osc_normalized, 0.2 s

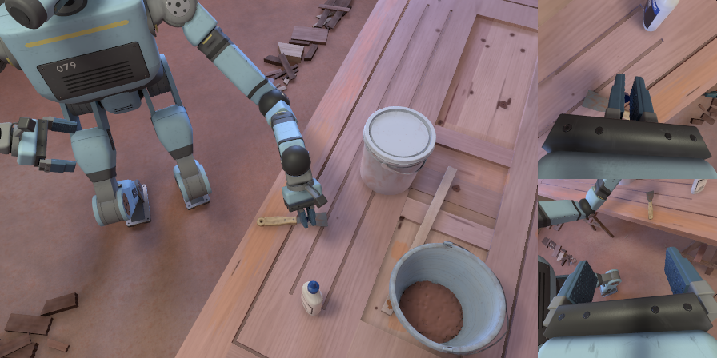R 498 -63 1204, 9 87 -49, 98 -17 -12, 94. L 744 440 955, 58 0 -82, -1 -100 0, 11. Camera 1245 200 2025, -52 15 -84, 32 95 -3

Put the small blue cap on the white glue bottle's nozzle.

[0.000, 0.001, 0.000, 0.000, 0.000, 0.000, -1.00, 0.201, -0.067, 0.090, -0.003, 0.009, -0.031, 1.00]
